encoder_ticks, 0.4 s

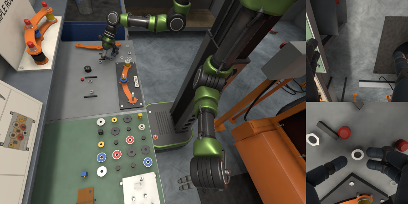R joints 15 -6 93 37 -71 111, 458 -259 16, 0 0 -100, -69 -73 0, 29, tips 0 -24 130, 12 22 131, -12 22 131. L joints 64 -8 109 -40 -108 -77, 161 540 96, 3 8 -100, -100 7 -2, 126, tips 0 75 145, 12 -74 147, -12 -74 147. Torso joints 790. Base. Camera 417 519 702, -21 -49 -84, -97 20 12
2223,1985,3107,2471,1244,3307,29,0,-24,130,12,22,131,-12,22,131,2776,1957,3288,1597,814,1174,126,0,75,145,12,-74,147,-12,-74,147,790,0,0,2048

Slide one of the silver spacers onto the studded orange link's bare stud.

2223,1990,3068,2479,1272,3285,14,0,-16,129,12,14,130,-12,13,130,2775,1956,3289,1597,814,1174,126,0,75,145,12,-74,147,-12,-74,147,790,0,0,2048
